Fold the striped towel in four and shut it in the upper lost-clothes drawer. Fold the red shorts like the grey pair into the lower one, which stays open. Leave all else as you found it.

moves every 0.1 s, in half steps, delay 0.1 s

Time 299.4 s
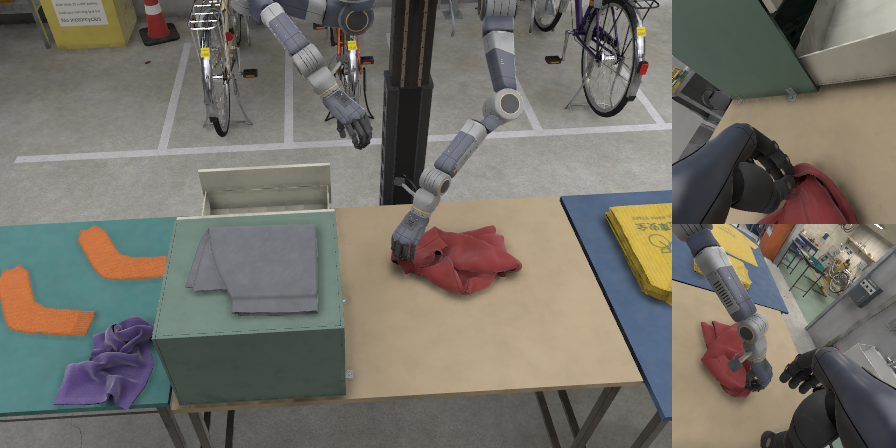C545 R509749576508600494580490440060t515509624i521584625m504585625r488585621l472587609e439682653 L543829543500600500566500575000t515455622i521443625m504444624r488447622l473445610e617750610

L480508503
L461516501t502488495
L456516500498502501500t502490496i499509497
L467512501t501491497m500502500
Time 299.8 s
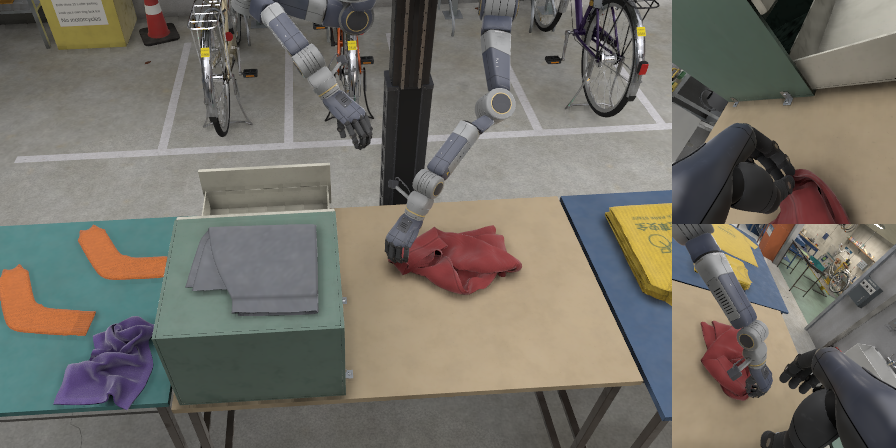C545 R509749576508600494580490440060t515510624i521584625m504585625r488585621l472587609e439682653 L538832542500600500567499575000t515455622i521443625m504444624r488447622l473445610e611749609

L480506503t501496498i500506498m500501500r500498500l499498500
L492498502t501505501i500501499m500498501r500494500l499494500
Lt500514502i500494500m500493501r500492499l500490500
L501494502t500511502i500496500m500496501r500493500l500494500
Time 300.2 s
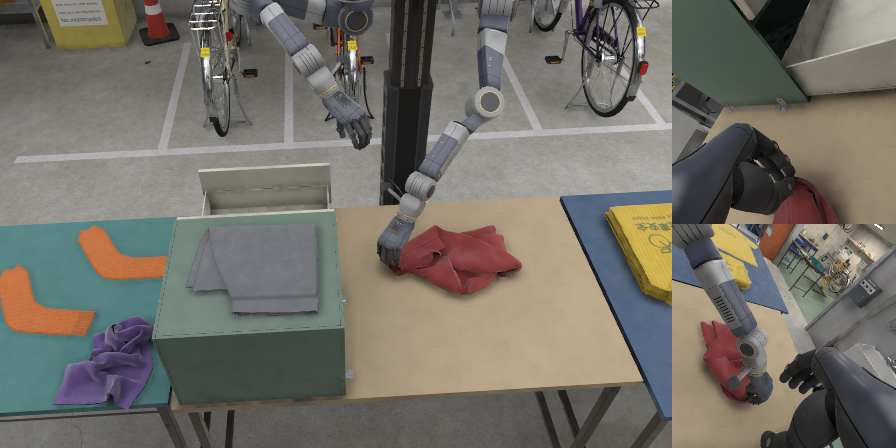C545 R509749576508600494580490440060t515509624i521584625m504585625r488585621l472587609e439682653 L534833542500600500567500574000t515458623i521443625m504443625r488444622l472442610e603748609

Lt500515501i500489500m500491500r500490500l500490500
L499494504t500505500i500497500m500497500r500496500l500497500
L501494504t500508500i500493500m500493500r500492500l500492500
L503494503
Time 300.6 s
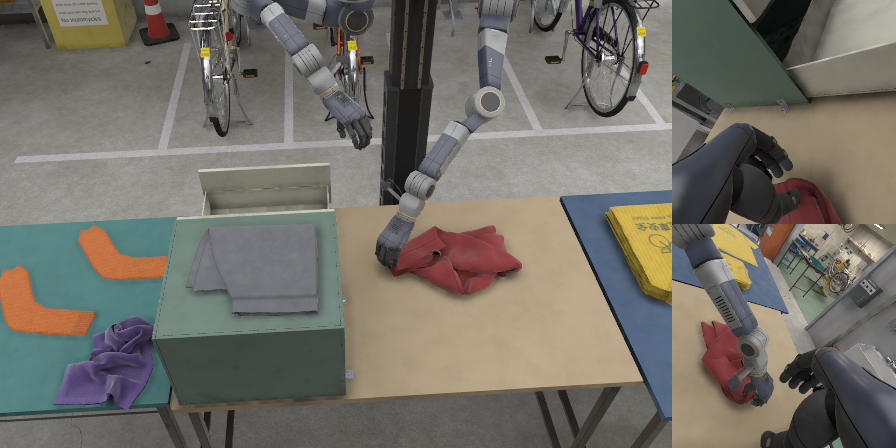C545 R509749576508600494580490440060t515509624i521584625m504585625r488585621l472587609e439682653 L533832542500600500567500574022t515472624i521435625m504435625r488435621l472433610e603748609

hold
hold
hold
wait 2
L503484503t500501500i500499500m500499500r500499500l500499500
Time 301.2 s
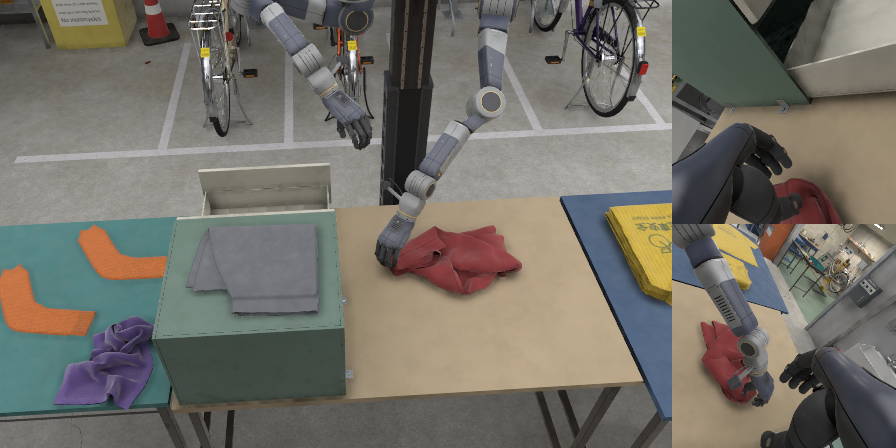C545 R509749576508600494580490440060t515509624i521584625m504585625r488585621l472587609e439682653 L533832542500600500567500574030t515476624i521431625m504431625r488430622l472428610e604748609

L503470503t500503500i500497500m500497500r500497500l500497500
L505458503i500497500
L507448502t500504500i500496500m500496500r500497500l500496500
L509440504t500504500i500496500m500496500r500497500l500497500e536486486
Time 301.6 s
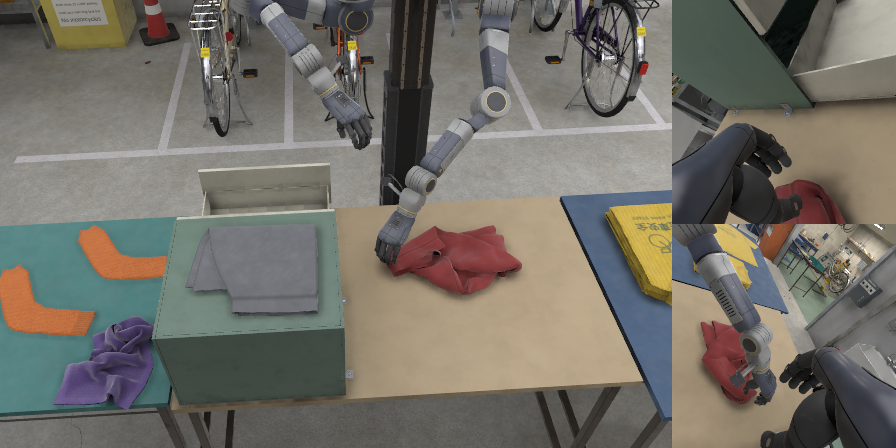C545 R509749576508600494580490440060t515509624i521584625m504585625r488585621l472587609e439682653 L533827542500600500567500574034t515478624i521429625m504429625r488428622l472426610e608747608

L512436505t500504500i500496500m500496500r500497500l500497500e536482486
L514438504t500503500i500497500m500497500r500497500l501497500e532486489
L514442504e529488492
L519444503502504501500
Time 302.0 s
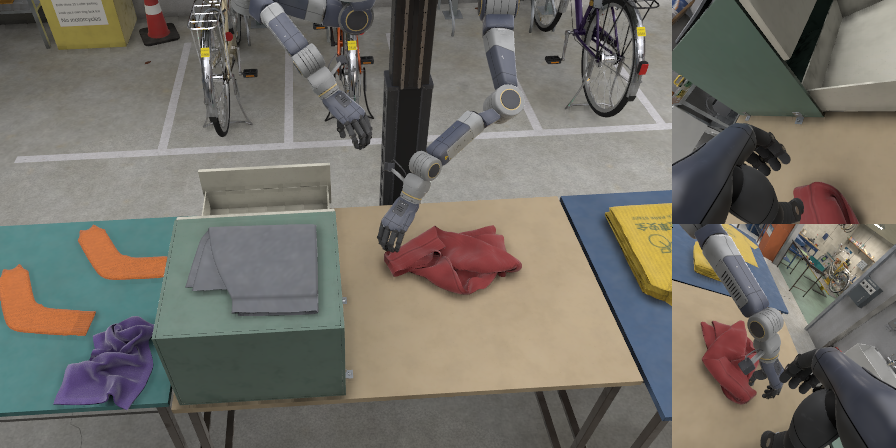C545 R509749576508600494580490440060t515509624i521584625m504585625r488585621l472587609e439682653 L536812542500600499567500574043t515482624i521424625m504424625r487424622l472422610e618744605

L528444503501506502500
L534446503500506500500
L540448503500506500500
L546448502500506500500
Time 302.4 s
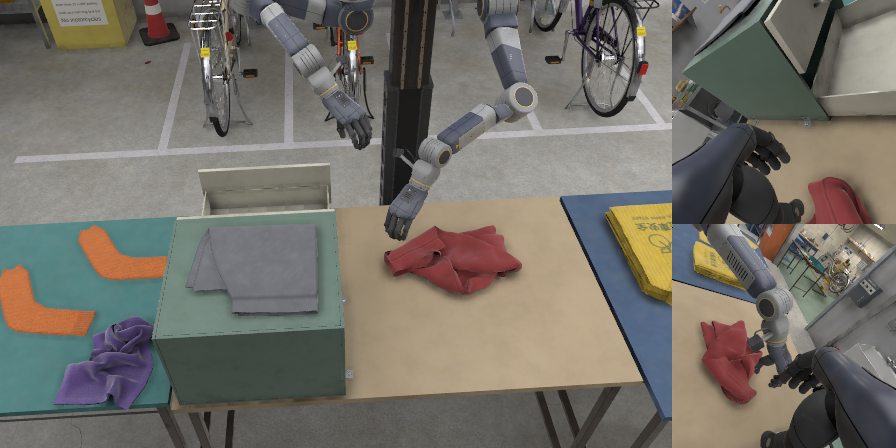C545 R509749576508600494580490440060t515510624i521584625m504585625r488585621l472587609e439682653 L541802543500600500569500572044t515483624i521424625m504423625r487423622l473421610e625743605

L551450503500506500500
L555450503502506499500e546482502
L559452502502506499500e547482504
L561456502500506500500e546486508
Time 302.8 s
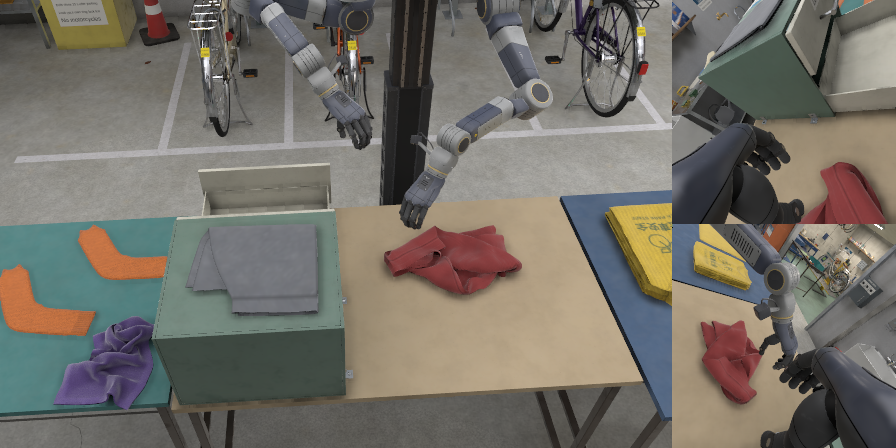C545 R509749576508600494580490440060t515509624i521584625m504585625r488585621l472587609e439682653 L552790543500600500572500569044t515483624i521423625m504423625r487423622l473421610e635741606

L561460504500506500500
L563464503500508500500
L563466501500508500500
L561468502502506499500
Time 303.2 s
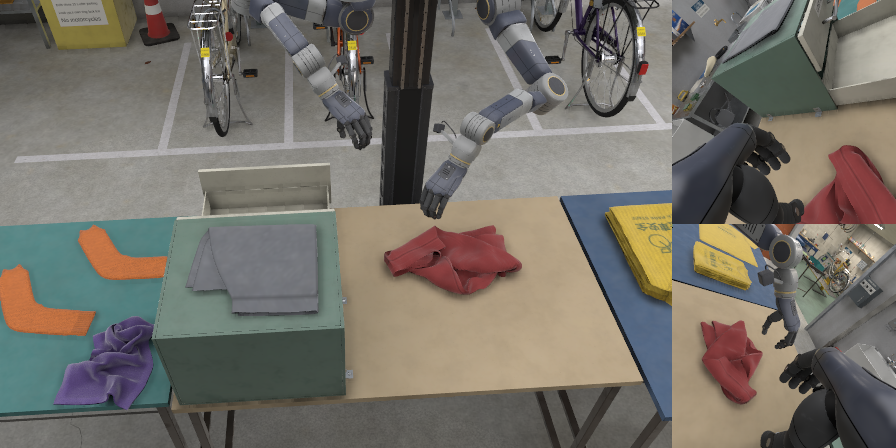C545 R509749576508600494580490440060t515509624i521584625m504585625r488585621l472587609e439682653 L565782543500600499576501565044t515483624i521423625m504423625r487423622l473421610e645738609

L559472502502506499500
L558478500500504500500e533490514
L558480500500502500500e531490514
L560480500500504500500e527492515
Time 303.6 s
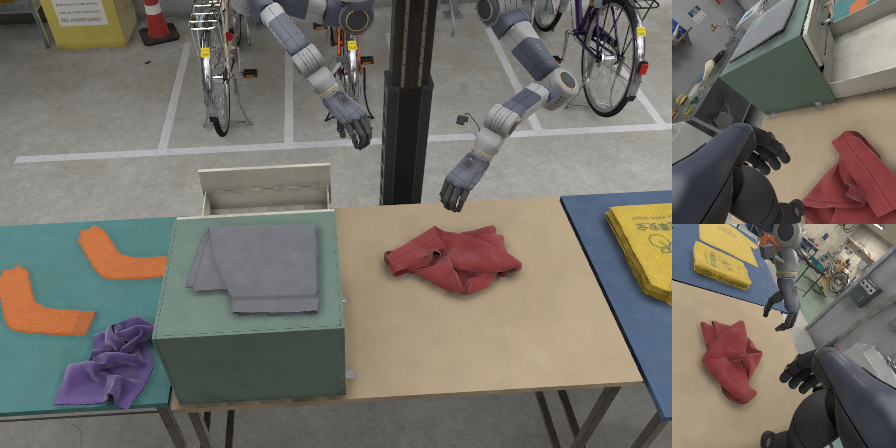C545 R509749576508600494580490440060t515509624i521584625m504585625r488585621l472587609e439682653 L578776542500600500579500562044t515483624i521423625m504423625r487423622l473421610e653737612

L562480499e525494516
L562482497500502500500e525492514
L562482497500504500500
L563484497
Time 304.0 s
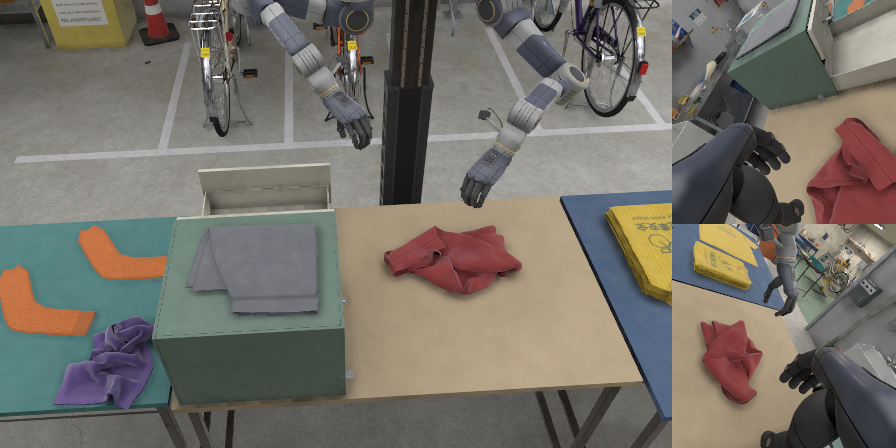C545 R509749576508600494580490440060t515509624i521584625m504585625r488585621l472587609e439682653 L592771541500600500580500560044t515483624i521423625m504423625r487423622l473421610e661735617

L564484499502502499500
L565486496502504499500
L567488496500504500500
L567490496e518488512
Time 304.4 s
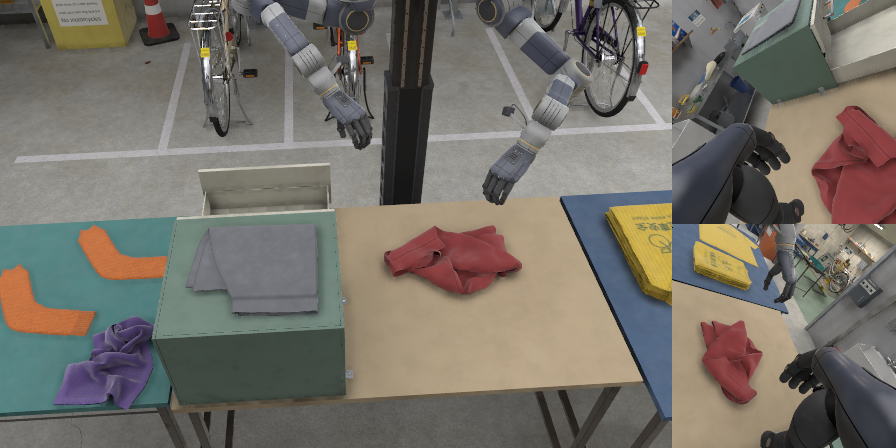C545 R509749576508600494580490440060t515509624i521584625m504585625r488585621l472587609e439682653 L605768540500600500582500558044t515483624i521423625m504423625r487423622l473421610e664734619

L567490496500502500500e517486510
L563494497500504500500e512488505
L555496497e509490504
L543496496500502500500
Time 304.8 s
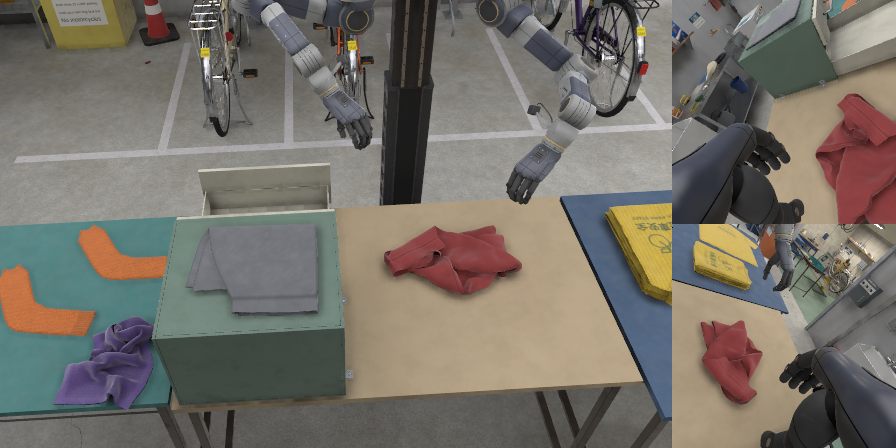C545 R509749576508600494580490440060t515509624i521584625m504585625r488585621l472587609e439682653 L619767539499600500583500556044t515483624i521423625m504423625r487423622l473421610e668732622

L531498498
L517498502
hold
hold
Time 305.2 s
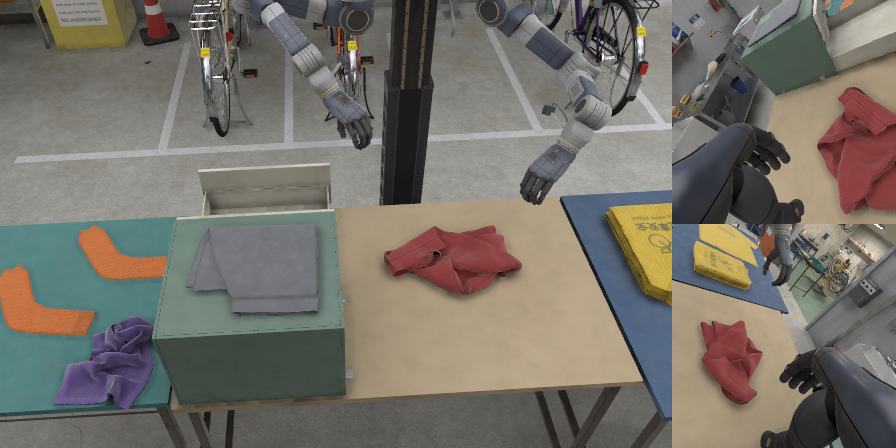C545 R509749576508600494580490440060t515509624i521584625m504585625r488585621l472587609e439682653 L626766538499600500583501555044t515483624i521423625m504423625r487423622l473421610e669731622

hold
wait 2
L498500501
hold
hold
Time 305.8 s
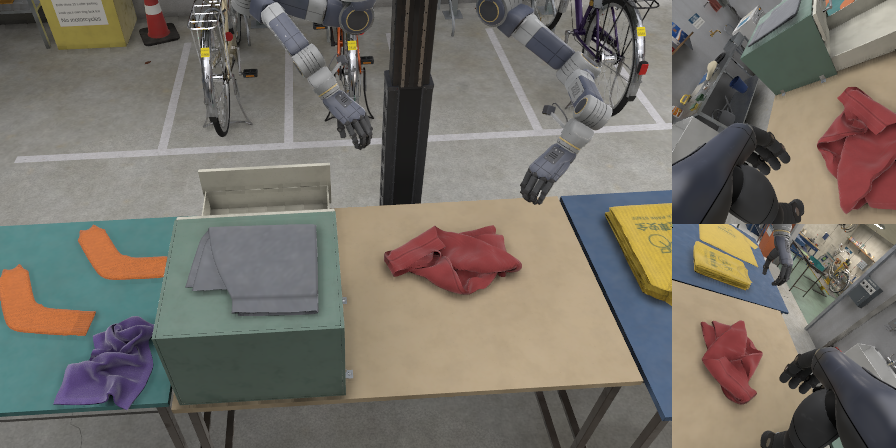C545 R509749576508600494580490440060t515509624i521584625m504585625r488585621l472587609e439682653 L626766538499600500583500555044t515483624i521423625m504423625r487423622l473421610e669731622

hold
Re499512496
Re494528500
Re492540500
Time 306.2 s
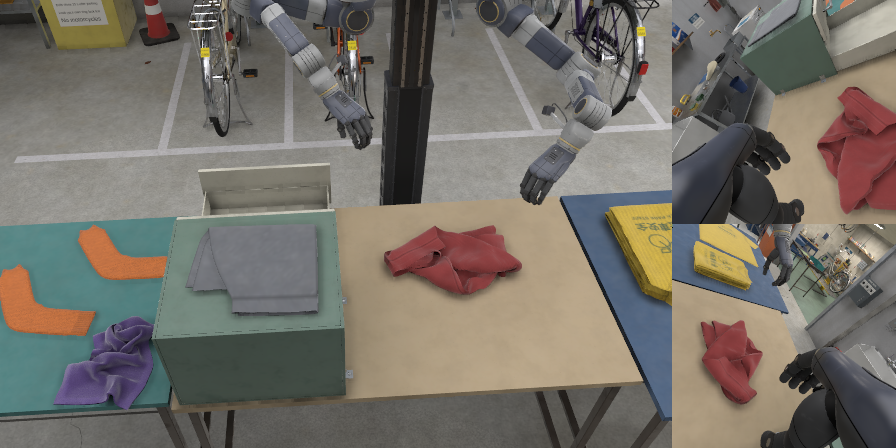C545 R509749576508600494580490440060t515509624i521584625m504585625r488585621l472587609e438683653 L626767538499600500583500555044t515483624i521423625m504423625r487423622l473421610e669731622

Re495532497
hold
hold
hold
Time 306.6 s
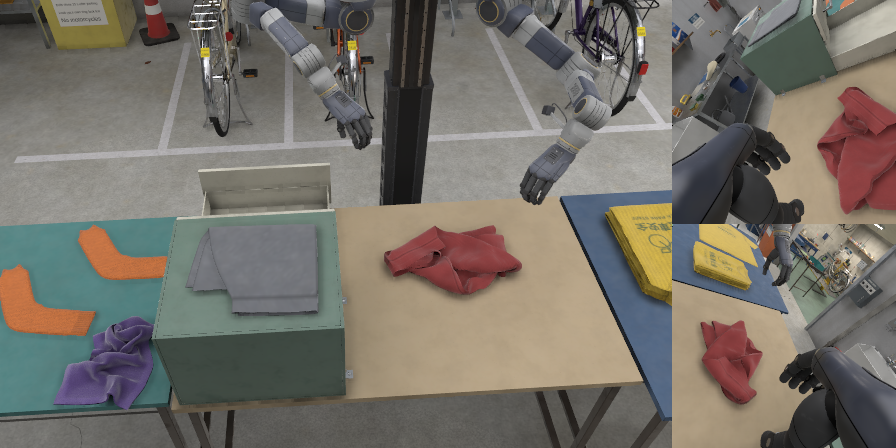C545 R509749576508600494579490440060t515509624i521584625m504585625r488585621l472587609e437689654 L626766537499600500583500555044t515483624i521423625m504423625r487423622l473421610e669731622

B505505500
B514516499
R504500499501500502500 B525528499
B532535499
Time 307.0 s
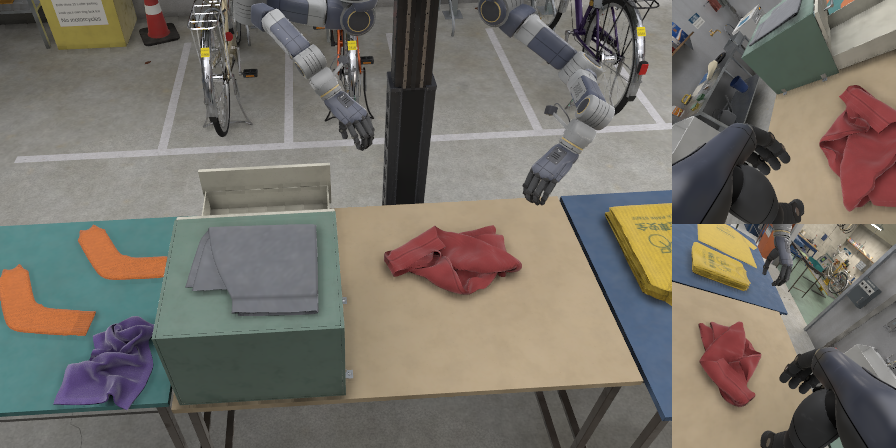C545 R514749572508599494579490440060t515509624i521584625m504585625r488585621l472587609e444688648 L631765533500600500584500555044t515483624i521423625m504423625r487423622l473421610e675731616

B533536499
B528531498
B519522499
B508509499
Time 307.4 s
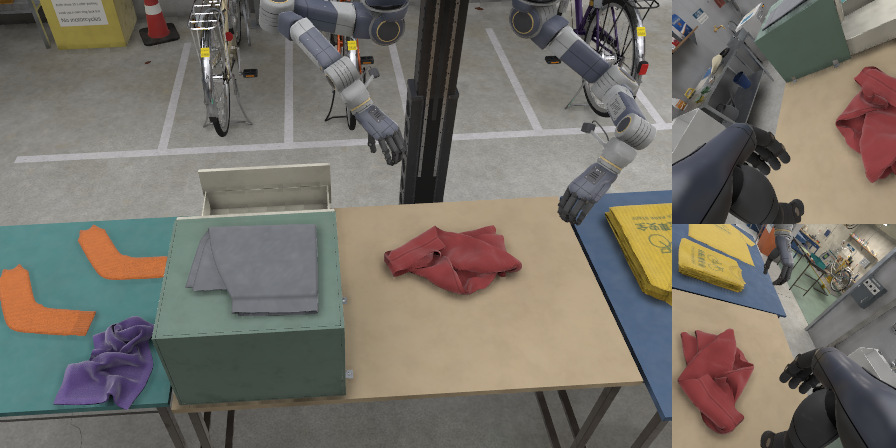C545 R531750558506600495579492440060t515509624i521584625m504585625r488585621l472587609e456688638 L648768519498600501584501555044t515483624i521423625m504423625r487423622l473421610e687731606

hold
hold
hold
hold
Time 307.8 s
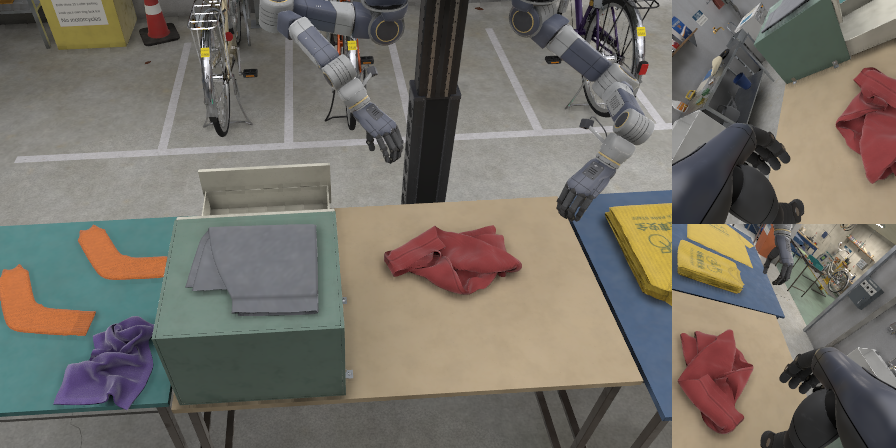C545 R528749561508600494579490439060t515509624i521584625m504585625r488585621l472587609e458688639 L645765522500600500584500555044t515483624i521423625m504423625r487423622l473421610e690731605

hold
hold
hold
hold
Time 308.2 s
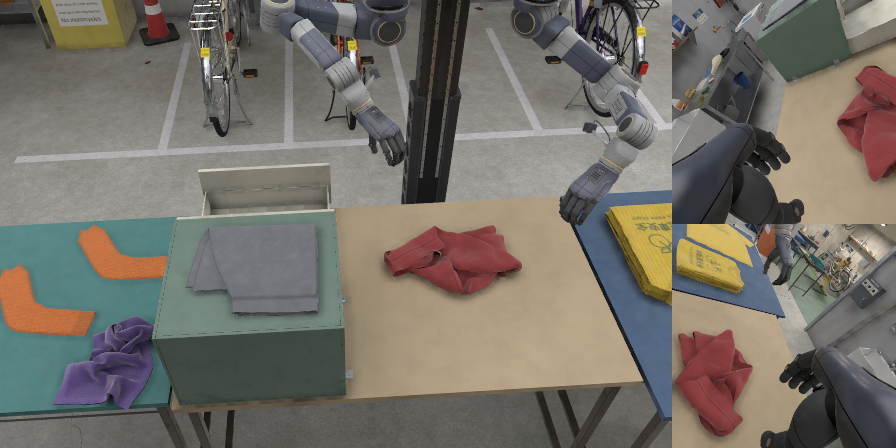C545 R530749558507600495579491440060t515509624i521584625m504585625r488585621l472587609e458688637 L647767519499600501584500555044t515483624i521423625m504423625r487423622l473421610e689731604

hold
hold
R502510499e500510494 L500510500e496508495
R504524499e500524494 L501524498e497522497
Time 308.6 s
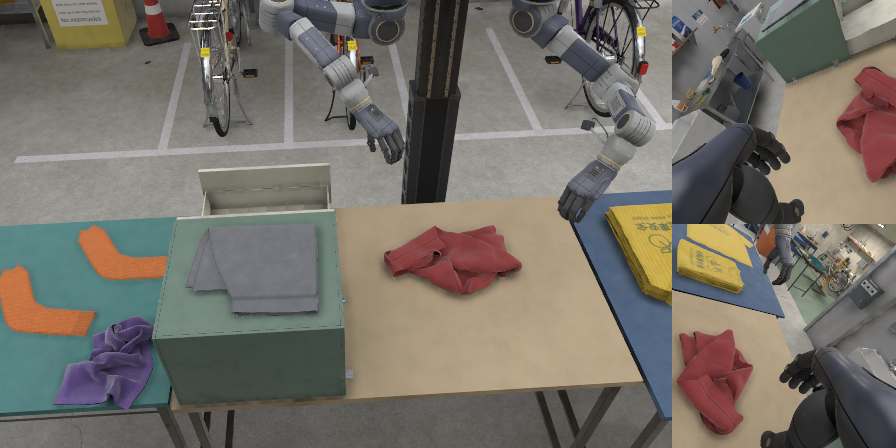C545 R529749560507600494579491440060t515509624i521584625m504585625r488585621l472587609e458688638 L646766521499600500584500555044t515483624i521423625m504423625r487423622l473421610e689731605

R502538499e501538496 L502538499e498536499
R501548502e499546496 L501548504e498544501
R499546504e499546496 L501546504e498544501
R499538504e501540496 L501538504e499540498
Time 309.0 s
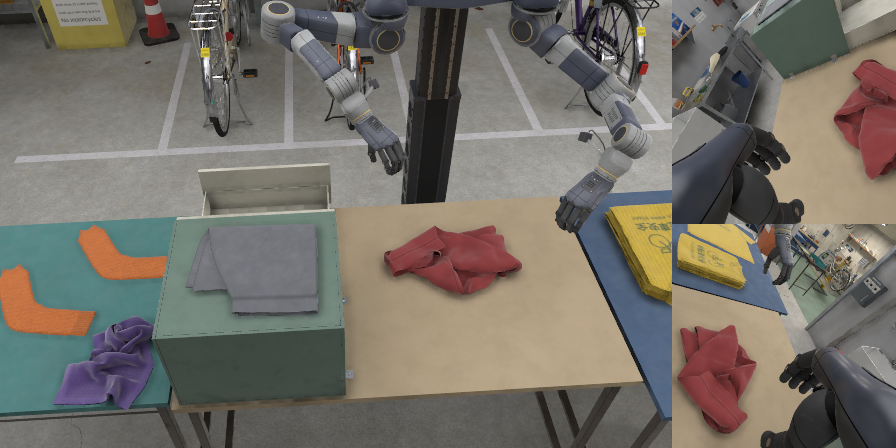C545 R530759559507600495579491440060t515509624i521584625m504585625r488585621l472587609e458696637 L646776520499600500584500555044t515483624i521423625m504423625r487423622l473421610e689738605

R501538504e501540496 L499538502e499540496
R501540502e501542496 L501540502e499542496
R501540502e501544496 L501542502e497542497
R501534502e501538496 L501534502e499538498
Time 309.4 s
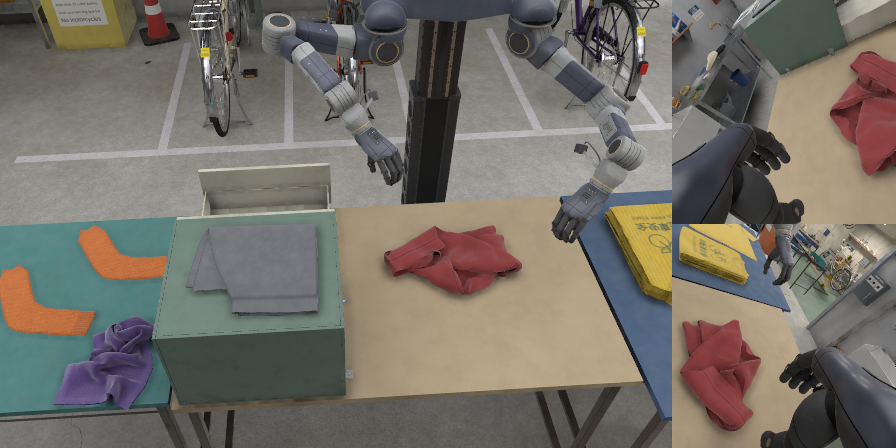C545 R529768559507600495579491440060t515509624i521584625m504585625r488585621l472587609e458705637 L646785520499600500584500555044t515483624i521423625m504423625r487423622l473421610e689748605

R501520502e501528498 L501520502e501526496
L501504504
hold
hold
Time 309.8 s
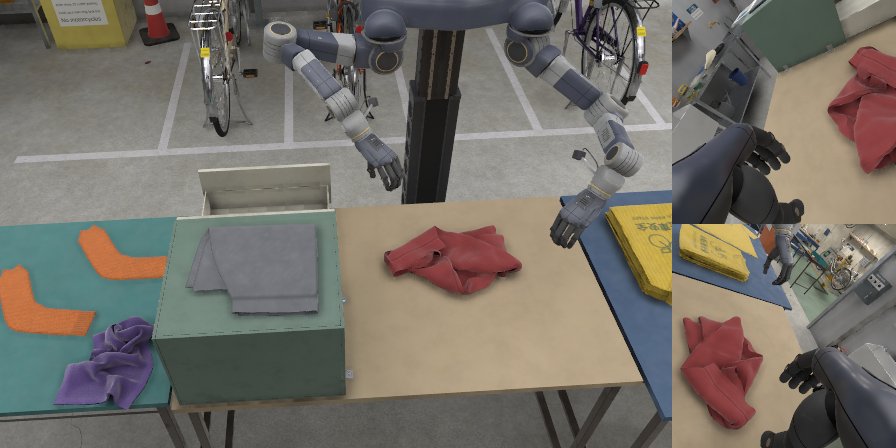C545 R529772559507600494579491440060t515509624i521584625m504585625r488585621l472587609e458711637 L646789520499600500584500555044t515483624i521423625m504423625r487423622l473421610e689754604

hold
hold
R509506504501496504500t500502500i500499500m500499500r500499500 L494504502500502500500
R517512508502492506500t500507500i500496500m500498500r500498500l500498500 L491506505500504500500
R526518511505490509500t500502500i500499500m500499500 L487508506500504500500
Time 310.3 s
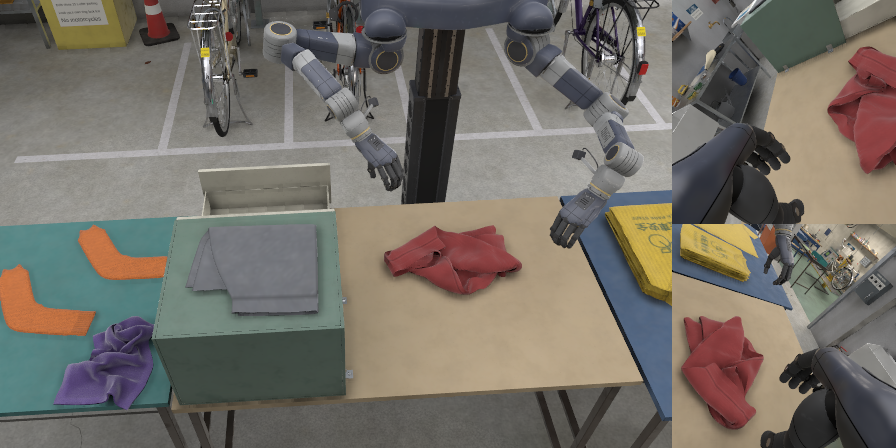C545 R530772559506600495580492440060t515510624i521584625m504585625r488585621l472587609e458710636 L646789520499600500584500554044t515483624i521423625m504423625r487423622l473421610e689753604

R535524513505486511500t500506500i500496500m500497500r500496500l500496500 L483510507500506500500i500501500m500501500r500501500l500501500
R541530512506484515500t500500499i500499500m500499500 L479514508500508500500
R543534513506482515500t500505500i500497500m500498500r500496500l500496500 L477514508500508500500t500499500i500500501
R544538515506482515500t500501500i500497500m500496500l500498500 L477514508500508500500i500501500
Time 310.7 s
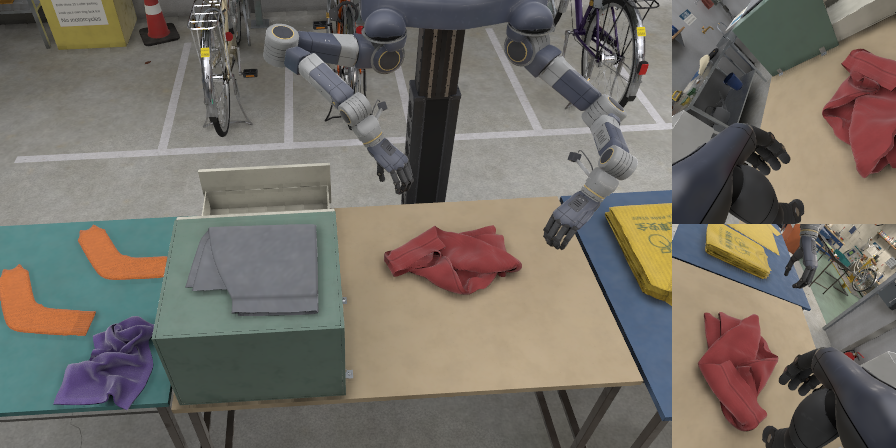C545 R537778562498600499586501449051t515515624i521581625m504582626r488581621l473583609e461707626 L642792521499600500586500550044t515483624i521424625m504424625r488424622l473421610e688755604

R544540515507482517500t500503500i500498500m500499500r500496500l500497500e527510424 L477514508500510500500l500501500
R544540515507480517500t500507499i500496499m500497499 L477514508498510501500m500501500
R543542513506480515500t500503500i500495500m500495500r500496500l500496500 L477514508498508501500r500501500
R543544513506482515500 L475514509500508500500t501495500i500503500m500502500
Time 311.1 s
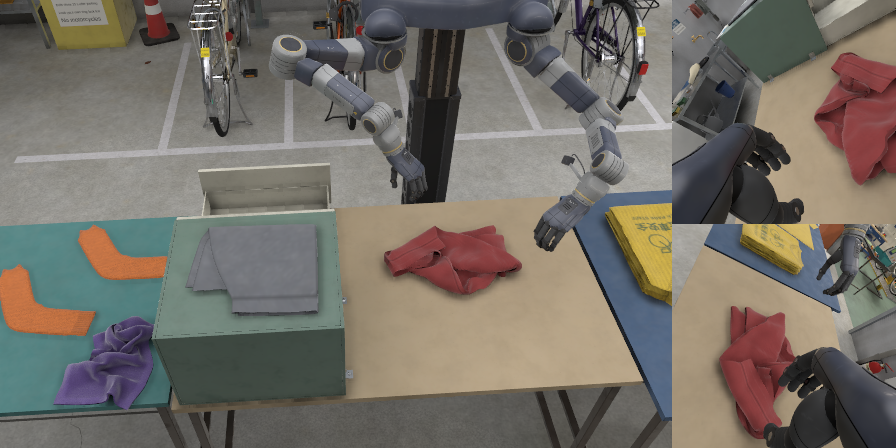C545 R546787564485599504591515462046t515518624i521578625m504580625r488577621l473579609e466708610 L637795522499600500590500544042t515482624i521425625m504425625r488424622l473422610e686757603

R543544513506482515500t500501500i500496500m500495500r500496500l500496500 L475514507500508500500t501500500i500499500m501500500r500501500l500501500
R543546513507482517500t500500501i500499500m500499500e560510425 L477516506500508500500t501494499i500503499m500502499
R541546513507482517500t500505500i500498500m500499500r500497500l500497500e562512431 L477516508500508500500t500501500i500499500m500501500r500501500
R541548513504482515500t500502500i500498500m500497500e565516436 L475514509500510500500i500501500
